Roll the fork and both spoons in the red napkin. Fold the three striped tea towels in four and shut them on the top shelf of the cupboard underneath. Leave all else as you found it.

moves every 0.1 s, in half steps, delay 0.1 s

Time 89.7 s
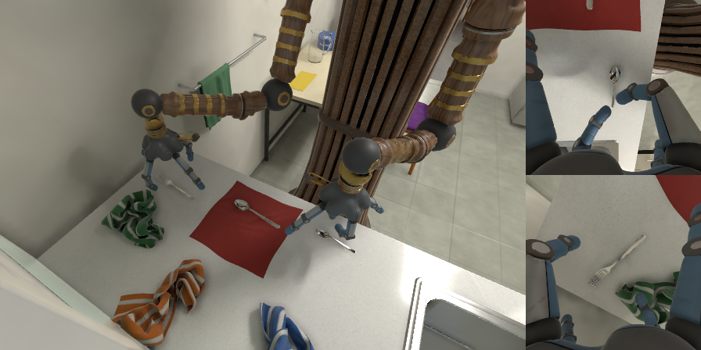C548 R420675412500600500444500417151t500412679i646500658m500583679r355500658e513623455 L556672358500600500475500597020t500520663i646500657m500481663r354500657e637632416

R500508500t500508500m500488500
R501508498t500508500m500488500
R501506498t500508500m500488500
R500506500t500508500m500488500
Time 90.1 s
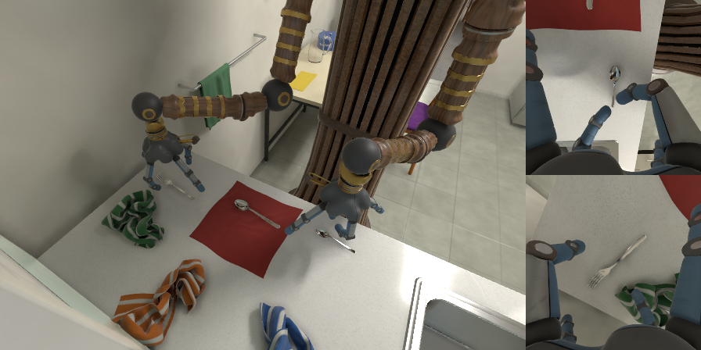C548 R420678412500600500444500417125t500423679i646500658m500568679r355500658e514623455 L556672358500600500475500597020t500520663i646500657m500481663r354500657e637632416

R500508500500502500500t500509500m500488500
R500508500t500512500m500487500
R500508500t500512500m500487498
R501508498t500512500m500487493
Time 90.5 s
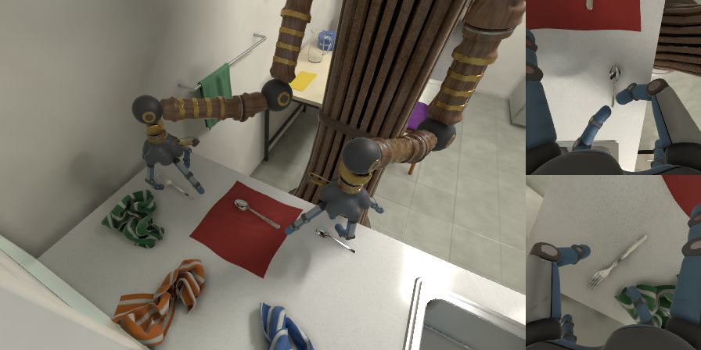C548 R419680411500600500443500418100t500434679i646500658m500554679r355500658e513623454 L556672358500600500475500597020t500520663i646500657m500481663r354500657e637632416

R501508498t500512500m500488489
R500506500t500512500m500489486
R500506500t500512495m500489490
R500506500t500512490m500489494
